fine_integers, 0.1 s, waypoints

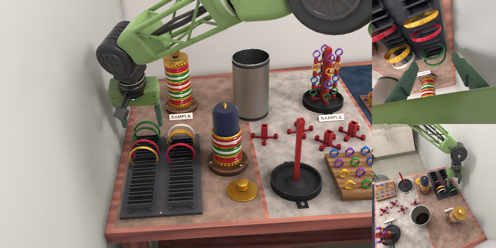R 1129 34 949, 20 -21 -96, 79 61 3, 79. Base. Camera 464 584 1515, 56 -60 -57, -77 -63 -10
112882,3440,94881,12693,25628,-1518,7949,0,0,0

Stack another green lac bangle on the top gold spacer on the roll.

112856,3407,93193,12170,25499,-2036,7949,9,15,-2
